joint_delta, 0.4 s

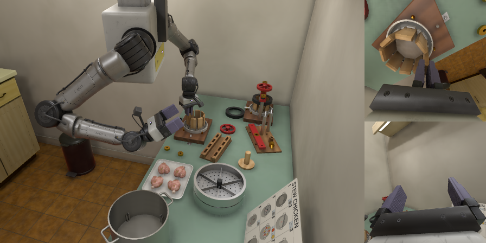R joints -59 10 25 139 -8 44 35, 199 -324 1256, 82 28 49, 28 -96 9, 94. L joints 32 51 -94 131 29 -80 32, 201 193 965, 0 1 -100, -83 -56 0, 8. Torso joints 666. Base. Camera 308 -1129 1757, -9 84 -54, 99 11 0

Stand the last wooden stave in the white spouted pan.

L494496498483494512496492 B500500500
